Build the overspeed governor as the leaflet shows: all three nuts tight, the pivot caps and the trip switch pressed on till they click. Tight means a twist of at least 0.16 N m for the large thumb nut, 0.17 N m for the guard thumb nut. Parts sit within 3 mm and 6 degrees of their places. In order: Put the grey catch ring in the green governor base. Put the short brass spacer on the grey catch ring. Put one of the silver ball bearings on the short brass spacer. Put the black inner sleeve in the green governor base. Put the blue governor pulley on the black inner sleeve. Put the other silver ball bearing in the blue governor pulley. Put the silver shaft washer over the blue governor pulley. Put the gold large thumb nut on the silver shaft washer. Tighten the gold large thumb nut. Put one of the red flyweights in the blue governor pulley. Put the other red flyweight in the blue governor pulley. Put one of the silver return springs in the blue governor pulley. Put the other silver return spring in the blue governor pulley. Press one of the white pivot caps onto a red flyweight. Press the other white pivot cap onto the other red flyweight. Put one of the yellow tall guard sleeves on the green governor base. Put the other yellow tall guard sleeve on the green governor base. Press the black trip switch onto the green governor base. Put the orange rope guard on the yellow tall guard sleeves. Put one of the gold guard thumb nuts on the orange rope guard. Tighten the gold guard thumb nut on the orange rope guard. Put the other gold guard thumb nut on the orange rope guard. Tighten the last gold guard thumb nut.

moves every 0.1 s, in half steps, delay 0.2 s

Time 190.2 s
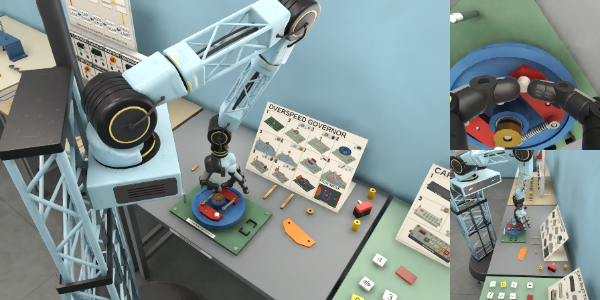C541 R495768505499600500598501519007t500483659i530597676m500513661r470595676e542594495

R501516498e508520497
hold
hold
hold
R502504496
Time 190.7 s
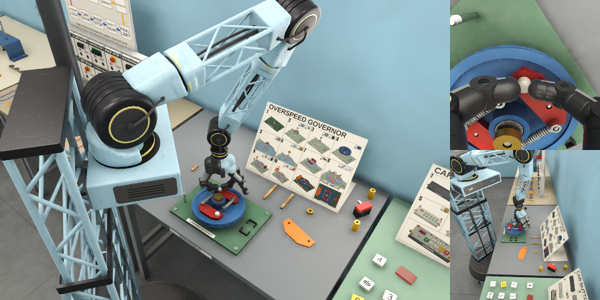C541 R495770505499600500598501520007t500483658i530597676m500514660r470595676e543596495

R500498496
R499492497
R499490497
R500492500
hold
